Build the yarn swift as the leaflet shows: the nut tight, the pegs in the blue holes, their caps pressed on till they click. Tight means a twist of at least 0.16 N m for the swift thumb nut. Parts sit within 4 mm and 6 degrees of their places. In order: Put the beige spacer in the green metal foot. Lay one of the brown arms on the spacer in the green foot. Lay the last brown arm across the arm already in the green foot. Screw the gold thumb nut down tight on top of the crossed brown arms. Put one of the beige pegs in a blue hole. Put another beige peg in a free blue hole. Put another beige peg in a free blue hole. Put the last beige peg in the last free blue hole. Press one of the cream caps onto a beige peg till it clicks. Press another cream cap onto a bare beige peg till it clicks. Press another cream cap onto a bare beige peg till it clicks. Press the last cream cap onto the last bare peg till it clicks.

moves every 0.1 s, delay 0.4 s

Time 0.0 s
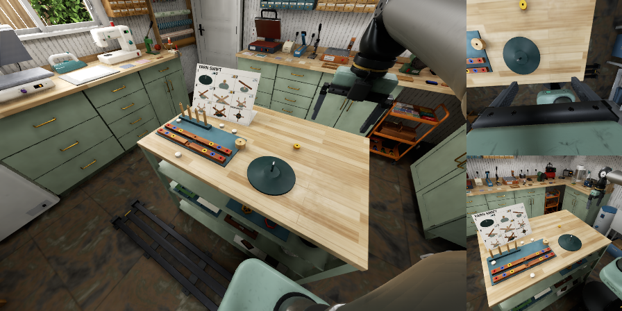C547 R573563340500600500587500451110e553521253

hold
R500498500
R500493500e500493500
R500487500e500485500
R500481500e500480500
R500476500e500479500
R500473500e500479501
R500476500e500479501
R500480500e500479500
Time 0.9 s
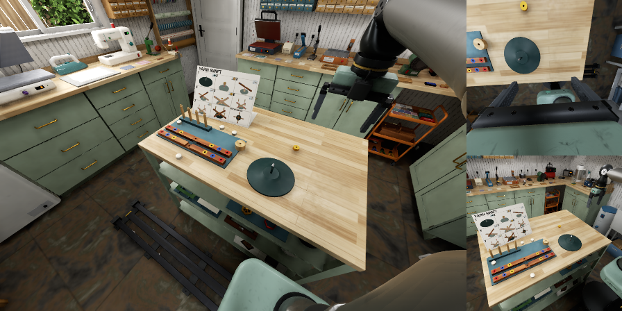C547 R573562340500600500587500451110e553522253

R500480500e500479500
R500480500e500479500
R500479500e500479500
R500478500e500479500
R500479500e500479500
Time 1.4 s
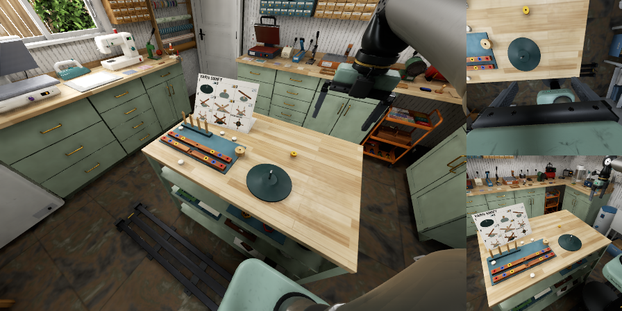C547 R573561340500600500587500451110e553521253

R500480500e500479500
R500480500e500479500
R500482500e500479499
R500487500e500481499
R500494500e500489499
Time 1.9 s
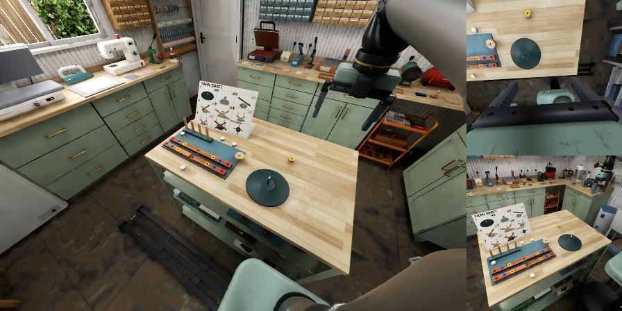C547 R573561340500600500587500451110e553522253

hold
hold
hold
R500499500
hold
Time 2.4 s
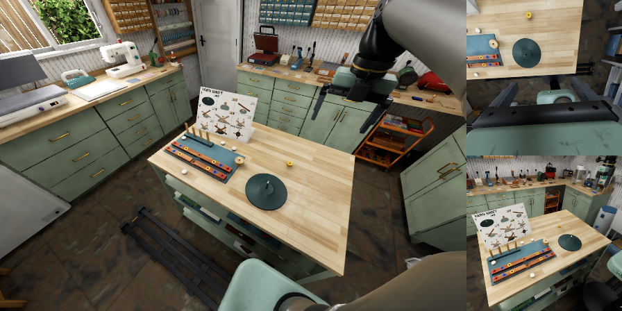C547 R573563340500600500587500451110e553521253

B500503500
B500509500
B501518500
B501527500
B500535500
B501543500
B502549501
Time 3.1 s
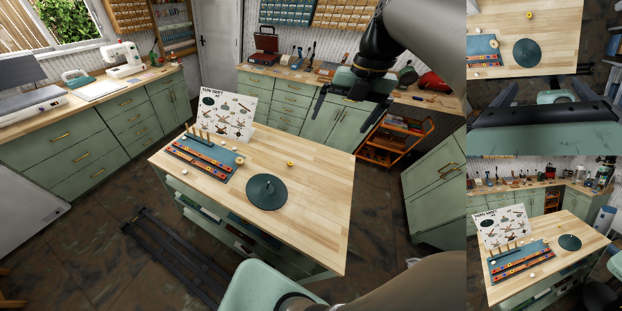C546 R572563340500600500587500451110e553521253

B501554501
B501559500
B502564500
B502567500
B502568501
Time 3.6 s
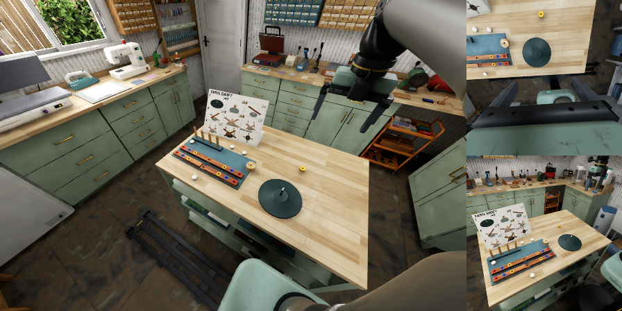C547 R573563340500600500587500451110e553521253

B502569501
B502569500
B502568500
B501565500
B501561501
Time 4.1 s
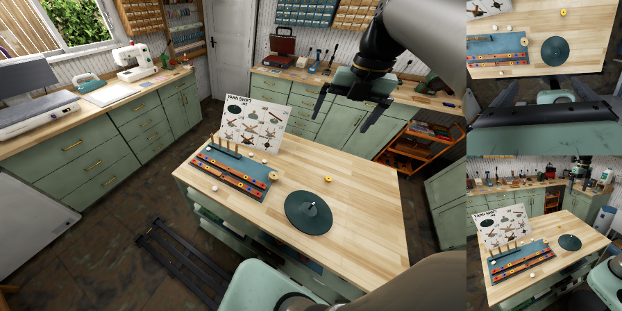C547 R573563340500600500587500451110e550521255

B502557501
B502551500
B501546500
B501538500
B501531500
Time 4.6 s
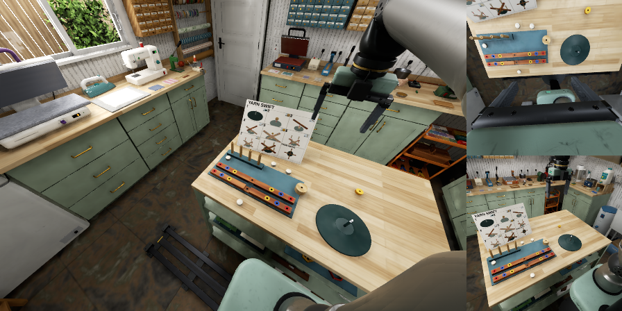C547 R573563340500600500587500451110e553521253

B501523500
B501515500
hold
hold
hold
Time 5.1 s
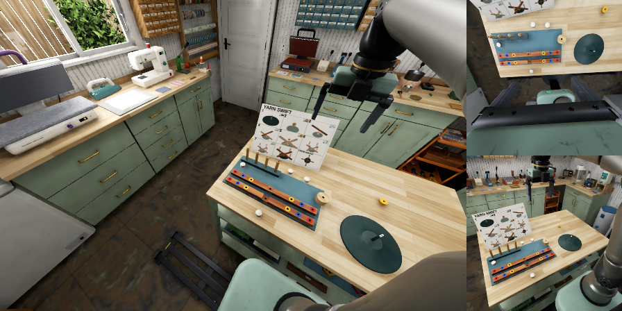C547 R573563340500600500587500451110e552521253

hold
hold
hold
R503506500500500500470
R506513500
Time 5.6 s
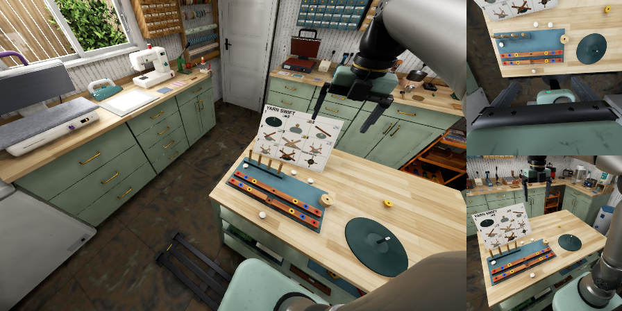C547 R573563340500600500587500451110e553521253

R511524500
R515535500
R519542501
R521546501500501500500
R521547500
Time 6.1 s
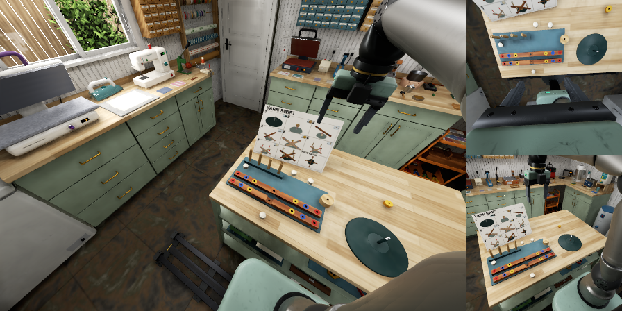C547 R574565340500600500587500451080e553521253

R521546500
R521546501
R521547501
R521547500
R521547500
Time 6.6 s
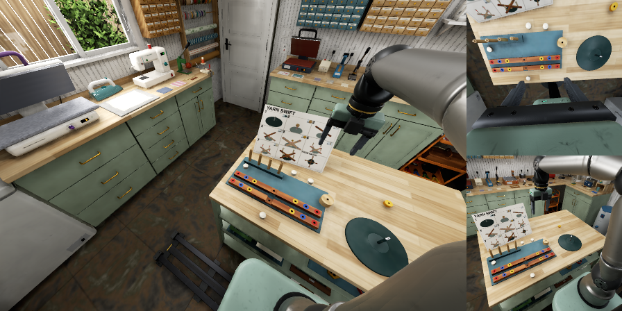C547 R584588340500600500587500450080e555522255

R521547500501501500500
R521547500
R521547501
R521547501500501499500
R520547500
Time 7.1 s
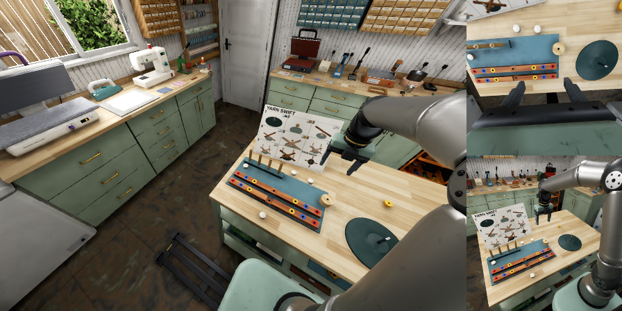C547 R596614340500600500587500451080e560524264

R520547500
R519547501
R517546501
R512540500
R508533500
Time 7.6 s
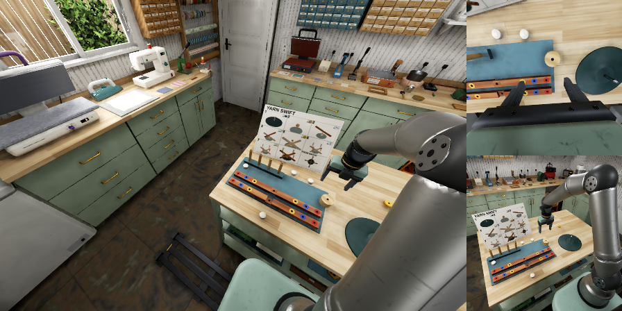C547 R608643341500600500586500449080e571533280

R503523500
R501514500
hold
hold
R500500500
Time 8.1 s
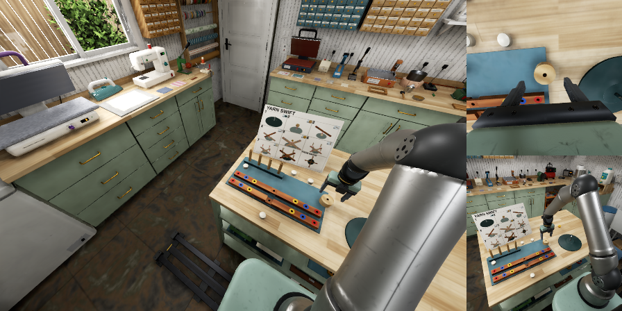C547 R615664341500600500586500449080e578541289

hold
R500501500
R500506500
R500513501500501500500
R500518501
R500520501
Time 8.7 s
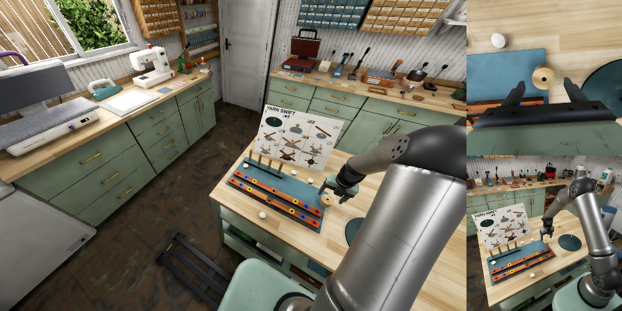C547 R615668341500600500586500449080e579543290

R500516500
R500510500
hold
hold
R501500500500500500460
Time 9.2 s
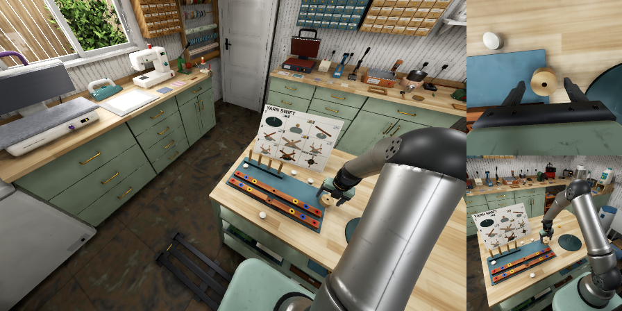C547 R615675341500600500586500448080e582547294

R500500500500500500460
R500500500500500500460
R500500500500500500490
R500500500500500500490
R500500500500500500490
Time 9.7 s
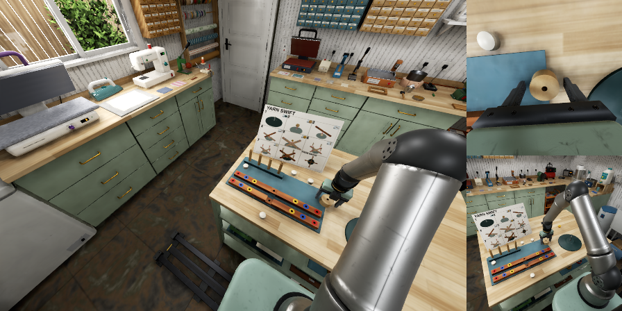C547 R615677341500600500586500448063e582548295

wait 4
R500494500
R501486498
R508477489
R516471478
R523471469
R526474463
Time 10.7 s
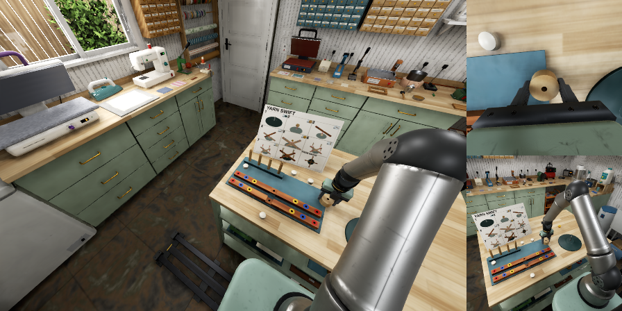C547 R615676341500600500586500448055e582548294

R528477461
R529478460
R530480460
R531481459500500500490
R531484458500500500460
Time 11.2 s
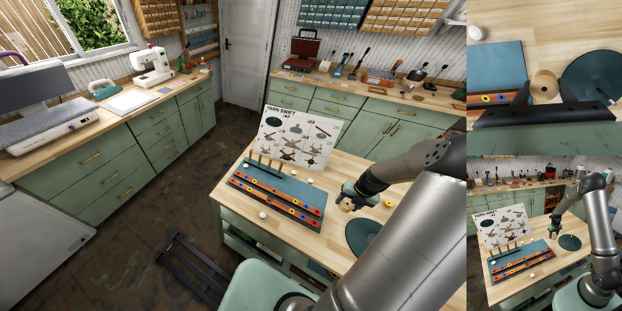C547 R626661326500600500586500448055e583539282

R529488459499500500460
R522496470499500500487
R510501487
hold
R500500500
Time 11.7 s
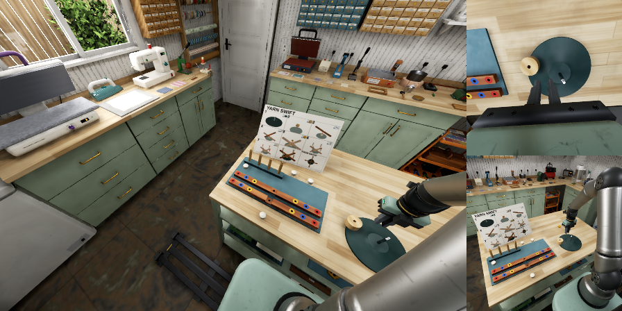C547 R643651304500600501586500448000e586533268

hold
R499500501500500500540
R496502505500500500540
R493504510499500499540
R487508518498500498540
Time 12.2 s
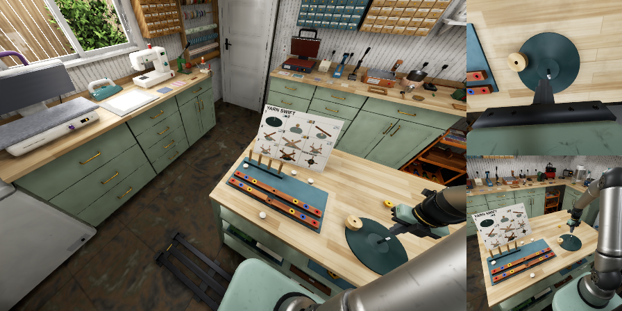C547 R647651298500600500586500448000e588533265

R481511525497500498500
R477515530497500497500
R477519530497500497500
R483523522497500497500
R491524512498500498500
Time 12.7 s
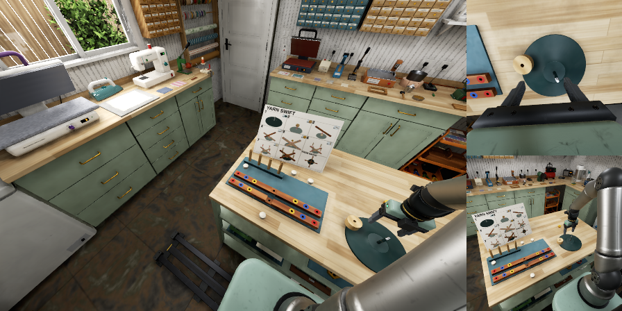C547 R642654306502600497586497448080e586534270

R497518505
R499511501
R500506500
hold
hold
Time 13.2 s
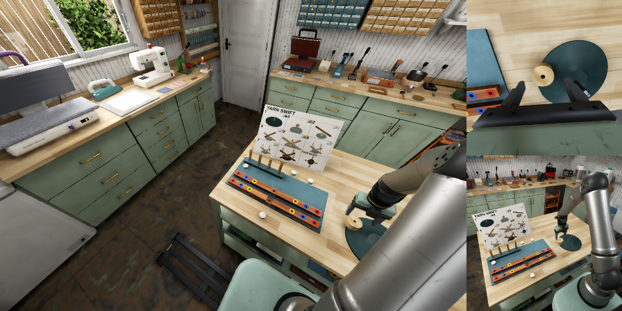C547 R634665315506600493585491449080e584538280

hold
R500507500
R501515499499499500500
R501520499
R501520499500500500500
R501516499
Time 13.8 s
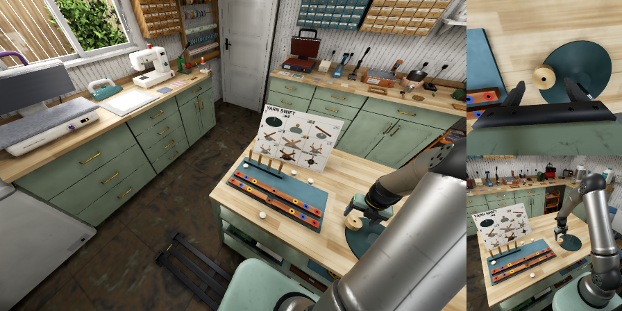C547 R634667316506600493585491449080e585540282

R501510499
hold
hold
R500500500500500500460
R500500500500500500460
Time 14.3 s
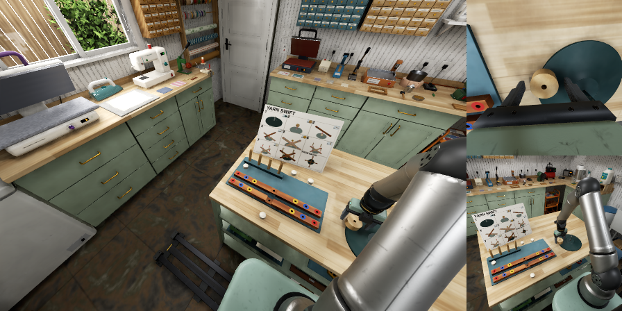C547 R635677315506600492586491449080e590545286

R500500500500500500460
R500500500500500500490
R500500500500500500490
R500500500500500500490
hold
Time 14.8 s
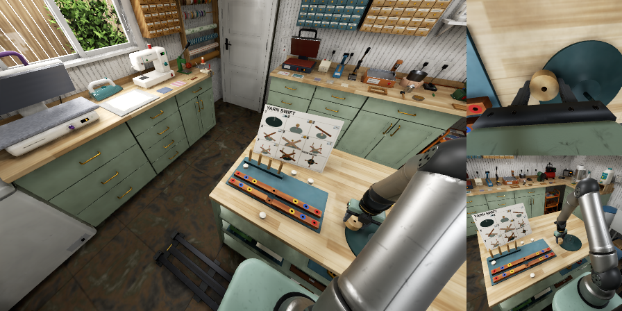C547 R635677315506600492586491449052e590545286

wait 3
R500493500
R500485499
R502472497501500501500
R505461494502500502500
R511456486503500502500
R517458477503500502500
R523465469502500503500
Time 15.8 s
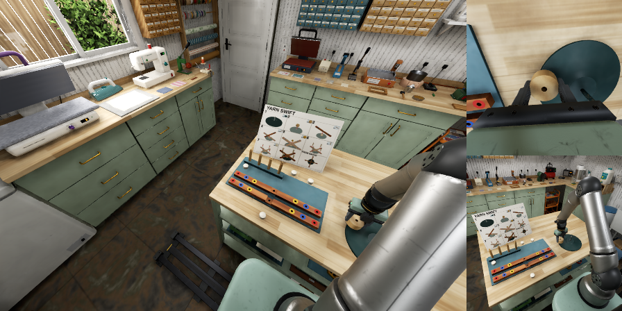C547 R635673315506600493586491449052e589543285

R526475466502500503500
R523492471502500502500
R516507479502500502500
R508513490
R503511497
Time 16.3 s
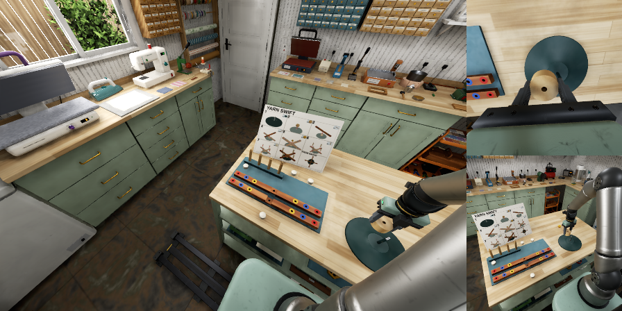C547 R644651303502600498586497449052e586533269

R500506500
R500502500
hold
hold
R500504500
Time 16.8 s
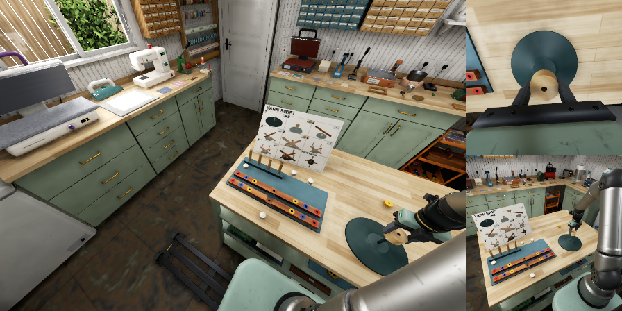C547 R650654296500600500586500449052e591534264

R500507499
R500509499
R500509500
R500509501
R500509500
R500508500
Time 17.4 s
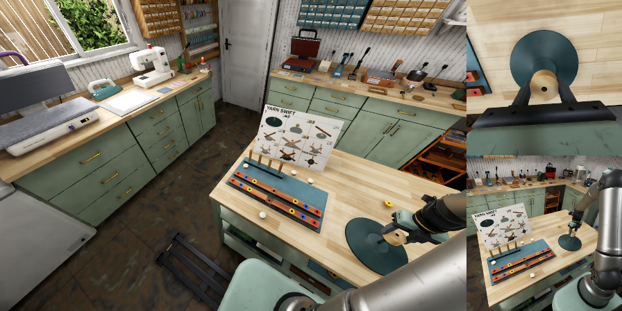C547 R650657296500600500586500449052e592535265

R500509500
R500512500
R500515500
R500516500
R500517500
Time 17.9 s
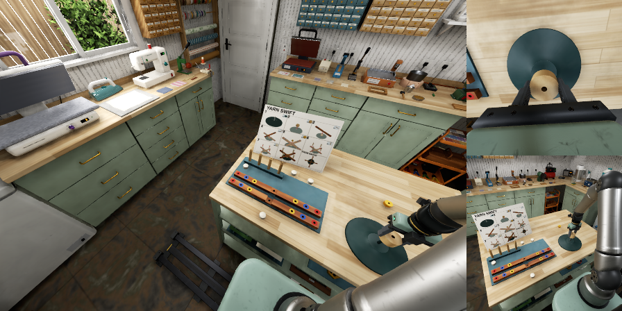C547 R650661296500600500586500449052e594537267

R500515500
R500513500
R500508500
R500504500
R500502500
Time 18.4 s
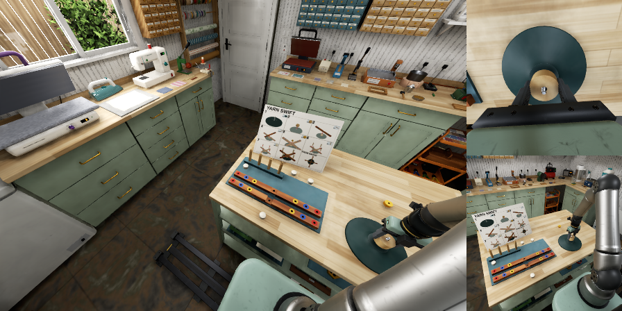C547 R650670296500600500586500449051e600542270

hold
hold
R500500500500500500521
hold
hold
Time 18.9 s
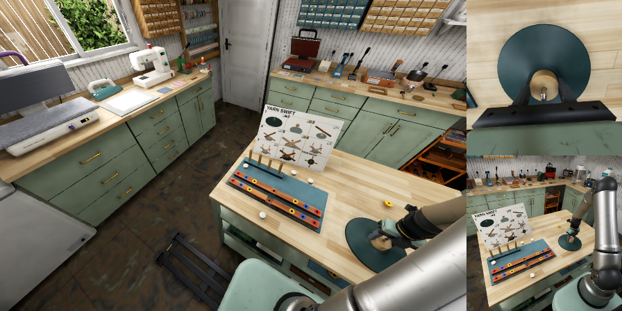C547 R650673296500600500586500449051e601543270

hold
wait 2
R500491500
R500481500
R499468500
R498459501500502500471
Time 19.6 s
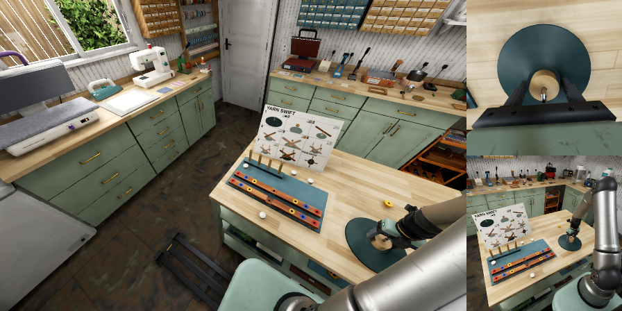C547 R650673296500600500586500449072e601543271

R488462505500508500500
R477473510500514500500
R468487514500517500500
R463497517500518500500
R460503518500518500500
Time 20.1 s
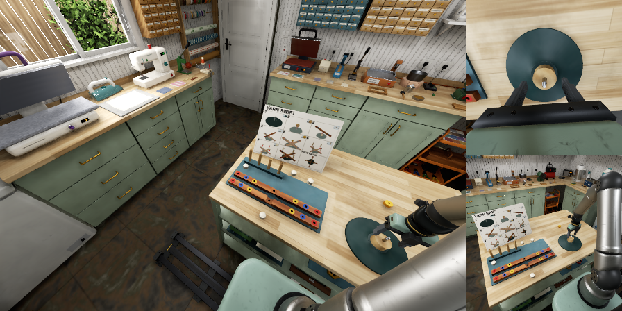C547 R649658296500600500584500446044e591535266

R460504518500517500500
R460503517500517500500
R460503518500518501500
R460503518500518501500
R460503518500518500500
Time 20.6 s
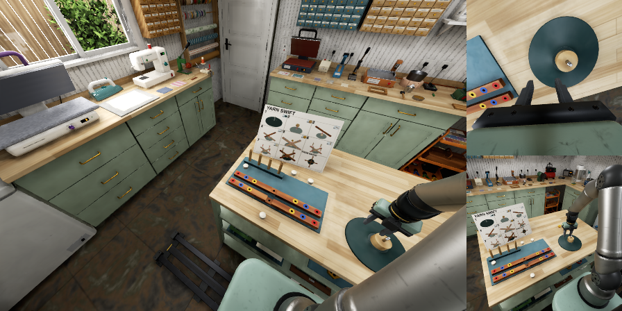C547 R632654304500600500565500424043e580530267

R460503518500517500500
R460504518500517500500
R461504518500518501500
R460503517500518501500
R460503518500518500500
